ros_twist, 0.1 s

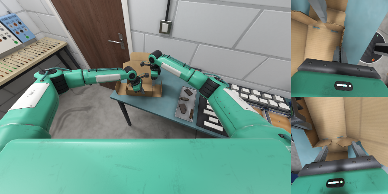R 677 -64 87, -2 1 -100, 100 -4 -3, 80. L 584 17 54, -3 -39 -92, -100 5 1, 3. Base. Head 0 56. Camera 126 0 670, 56 0 -83, 0 -100 0

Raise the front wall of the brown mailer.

right_twist: {linear: {x: -0.068, y: 0.008, z: -0.033}, angular: {x: 0.00, y: -0.18, z: 0.00}}
right_gripper: {position: 0.074}
left_twist: {linear: {x: 0.000, y: 0.000, z: 0.000}, angular: {x: 0.00, y: 0.00, z: 0.00}}
left_gripper: {position: 0.000}
cmd_vel: {linear: {x: 0.000, y: 0.000}, angular: {z: 0.00}}
head: {pan: 0.00, tilt: 0.00}
